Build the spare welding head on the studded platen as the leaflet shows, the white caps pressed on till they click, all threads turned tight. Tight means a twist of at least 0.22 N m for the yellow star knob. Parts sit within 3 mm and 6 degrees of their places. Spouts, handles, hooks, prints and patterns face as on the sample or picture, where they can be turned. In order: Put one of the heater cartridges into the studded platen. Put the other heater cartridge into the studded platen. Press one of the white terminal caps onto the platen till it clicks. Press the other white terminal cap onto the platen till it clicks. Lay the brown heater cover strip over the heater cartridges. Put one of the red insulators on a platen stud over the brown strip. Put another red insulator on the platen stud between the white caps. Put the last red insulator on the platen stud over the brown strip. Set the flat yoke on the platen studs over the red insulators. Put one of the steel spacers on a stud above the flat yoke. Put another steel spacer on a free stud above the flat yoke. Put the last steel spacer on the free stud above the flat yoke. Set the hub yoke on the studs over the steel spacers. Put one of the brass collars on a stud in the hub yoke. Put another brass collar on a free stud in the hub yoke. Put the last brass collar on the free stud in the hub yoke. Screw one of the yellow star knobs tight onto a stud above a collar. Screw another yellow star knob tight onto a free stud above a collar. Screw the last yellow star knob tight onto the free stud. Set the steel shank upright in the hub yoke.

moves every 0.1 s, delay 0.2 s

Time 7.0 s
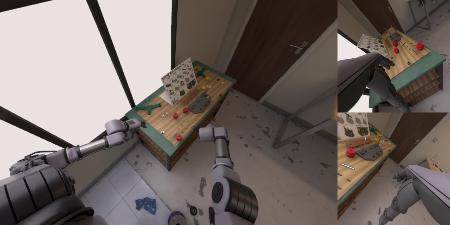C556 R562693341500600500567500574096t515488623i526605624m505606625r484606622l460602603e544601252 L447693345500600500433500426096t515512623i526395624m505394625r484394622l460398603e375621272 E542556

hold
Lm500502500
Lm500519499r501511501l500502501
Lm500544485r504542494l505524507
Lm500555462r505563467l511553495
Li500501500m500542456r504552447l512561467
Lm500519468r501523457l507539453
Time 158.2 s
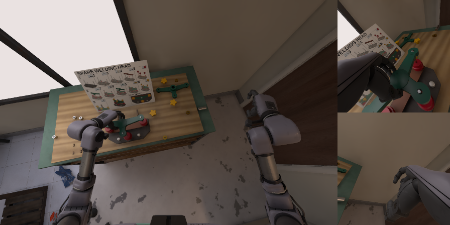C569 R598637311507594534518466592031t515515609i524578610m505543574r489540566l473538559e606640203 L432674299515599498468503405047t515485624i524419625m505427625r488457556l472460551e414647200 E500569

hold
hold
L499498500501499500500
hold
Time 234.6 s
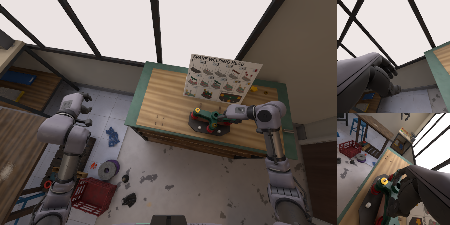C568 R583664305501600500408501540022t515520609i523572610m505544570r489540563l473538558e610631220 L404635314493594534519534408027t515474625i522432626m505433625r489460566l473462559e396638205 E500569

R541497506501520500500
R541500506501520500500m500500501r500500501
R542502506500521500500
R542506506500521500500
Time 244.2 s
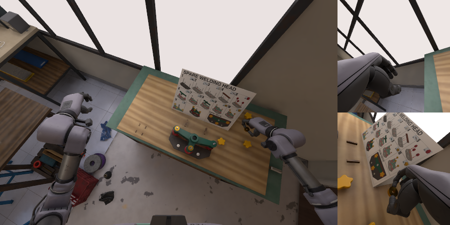C568 R614683298500600500458500591012t516526608i522562610m505544563r488542556l472540551e634612199 L408639316493594534519534408027t515474625i522432626m505433625r489460566l473462559e400642207 E500569

R460483484500479501500
R460483485500479501500
R459484484499478501500
R459486484499479501500
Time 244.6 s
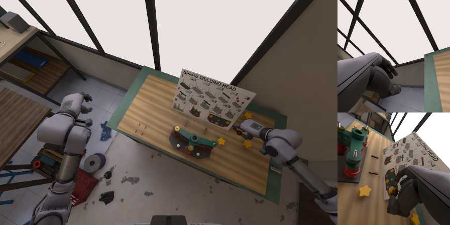C568 R597676291500600500433500574012t516526608i522562610m505544563r488542556l472540551e638605199 L408639316493594534519534408027t515474625i522432626m505433625r489460566l473462559e400642207 E500569

R457486484500479501500
R455488483500479501500
R455491482500481501500
R457499484500486501500
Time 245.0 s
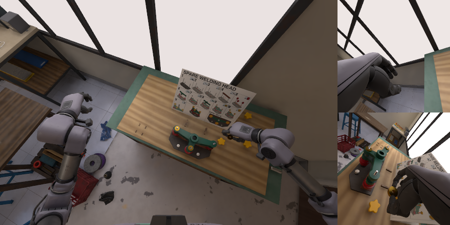C568 R580671284500600500414500551012t516526608i522562610m505544563r488542556l472540551e632615198 L408639316493594534519534408027t515474625i522432626m505433625r489460566l473462559e400642207 E500569

R464507486499491500500
R477512492499496500500
R491512497
hold
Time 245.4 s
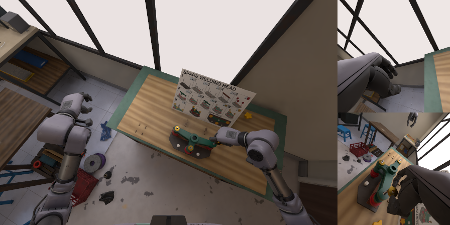C568 R565672278499600500408499538012t516526608i522562610m505544563r488542556l472540551e611637195 L408639316493594534519534408027t515474625i522432626m505433625r489460566l473462559e400642207 E500569

R501503500
hold
hold
R500501500
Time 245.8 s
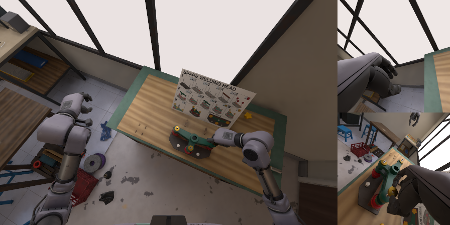C568 R565675278499600499408500538012t516526608i522562610m505544563r488542556l472540551e608639194 L408639316493594534519534408027t515474625i522432626m505433625r489460566l473462559e400642207 E500569

R500503500
R500505500
R500506500
R500505500
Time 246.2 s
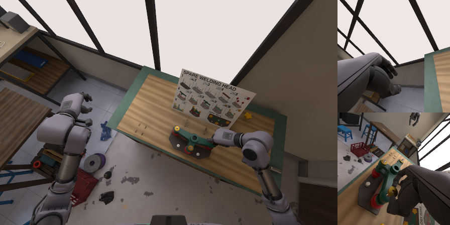C568 R565676278499600499408500538012t516526608i522562610m505544563r488542556l472540551e607640194 L408639316493594534519534408027t515474625i522432626m505433625r489460566l473462559e400642207 E500569

R500503500
hold
R500501500
hold
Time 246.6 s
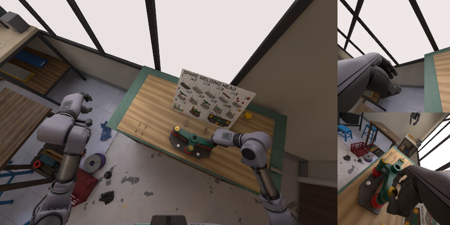C568 R565677278499600499408500538012t516526608i522562610m505544563r488542556l472540551e606641193 L408639316493594534519534408027t515474625i522432626m505433625r489460566l473462559e400642207 E500569

hold
R500505500
R500510500
R499512500
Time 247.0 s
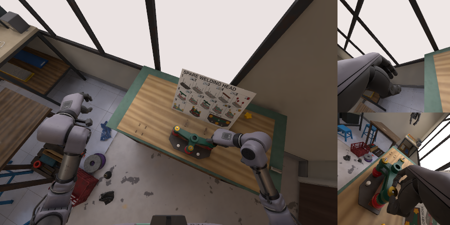C568 R565678278499600499408500538012t516526608i522562610m505544563r488542556l472540551e605641193 L408639316493594534519534408027t515474625i522432626m505433625r489460566l473462559e400642207 E500569

R500509500
hold
hold
R500500500
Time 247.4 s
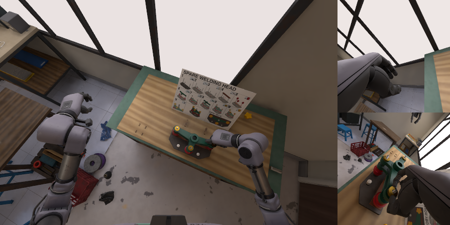C568 R565682278499600499408500539012t516526608i522562610m505544563r488542556l472540551e602643192 L408639316493594534519534408027t515474625i522432626m505433625r489460566l473462559e400642207 E500569

hold
Rt500505498i500495497r500501500
Rt500502499i500498499
Rt500499500i500501500r500499500
Rr500499500
R500499500t500498500i500501500
